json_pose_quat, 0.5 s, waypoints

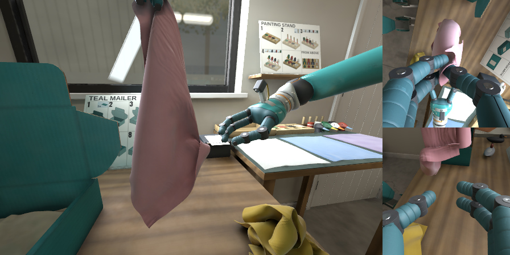R 415 -246 178, 2 91 -42, 100 -3 -1, 26, tips 0 -22 146, 12 21 147, -12 21 147. L 414 -78 404, 0 1 -100, 100 2 0, 0, tips 0 2 146, 12 -5 147, -12 -5 148. Base. Head -25 15. Camera 190 -39 277, 88 -41 -26, -42 -91 0
{"right": {"position": [0.415, -0.246, 0.178], "rotation": [0.379, -0.604, -0.586, -0.385], "gripper": 0.026, "thumb": [0.000, -0.022, 0.146], "index": [0.012, 0.021, 0.147], "middle": [-0.012, 0.021, 0.147]}, "left": {"position": [0.414, -0.078, 0.404], "rotation": [0.002, -0.702, -0.713, -0.003], "gripper": 0.000, "thumb": [0.000, 0.002, 0.146], "index": [0.012, -0.005, 0.147], "middle": [-0.012, -0.005, 0.148]}, "base": [0.000, 0.000, 0.000], "head": [-0.435, 0.261]}

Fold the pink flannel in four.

{"right": {"position": [0.414, -0.246, 0.178], "thumb": [0.000, -0.023, 0.146]}, "left": {"position": [0.415, -0.080, 0.404], "rotation": [0.003, -0.803, -0.596, -0.003], "thumb": [0.000, -0.021, 0.131], "index": [0.012, 0.012, 0.138], "middle": [-0.012, 0.014, 0.137]}, "head": [-0.433, 0.263]}
